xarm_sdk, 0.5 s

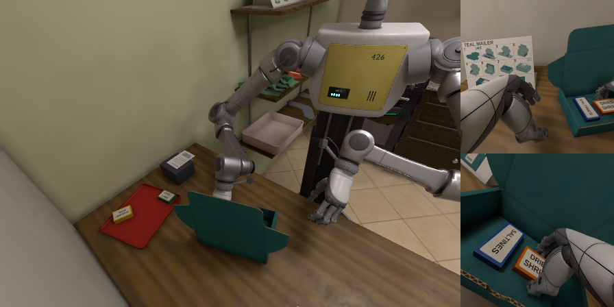R 571 -330 880, 1 0 -100, 100 5 1, 56, tips 12 13 134, 25 86 136, 7 86 135, -12 85 132. L 492 -54 1020, 11 -46 -88, -97 -23 0, 58, tips 13 -14 134, 25 -88 135, 7 -88 135, -11 -88 131. Base. Camera 964 -83 1599, -69 -35 -63, -40 91 -7
right.set_servo_cartesian([570.5, -329.6, 880.0, 179.7, -0.2, 93.0])
right.set_gripper_position(460)
right.move_thumb(12.5, 13.4, 134.2)
right.move_index(24.7, 85.5, 135.6)
right.move_middle(6.7, 85.8, 135.3)
right.move_ring(-11.5, 85.2, 131.6)
left.set_servo_cartesian([492.4, -54.3, 1020.2, -179.9, -28.1, -76.8])
left.set_gripper_position(472)
left.move_thumb(12.6, -14.1, 133.7)
left.move_index(25.0, -87.8, 134.8)
left.move_middle(6.6, -87.9, 134.8)
left.move_ring(-11.0, -88.5, 131.1)
base.move(0.0, 0.0, 0.0)

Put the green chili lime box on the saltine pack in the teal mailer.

right.set_servo_cartesian([570.9, -329.8, 881.9, 179.7, -0.2, 93.0])
right.set_gripper_position(554)
right.move_thumb(11.5, 8.3, 134.2)
right.move_index(24.7, 92.3, 135.6)
right.move_middle(6.7, 92.3, 135.3)
right.move_ring(-11.5, 93.0, 131.6)
left.set_gripper_position(471)
left.move_thumb(12.2, -14.0, 133.7)
left.move_index(24.9, -88.0, 134.8)
left.move_ring(-11.0, -88.6, 131.1)
base.move(0.1, 0.0, 0.0)
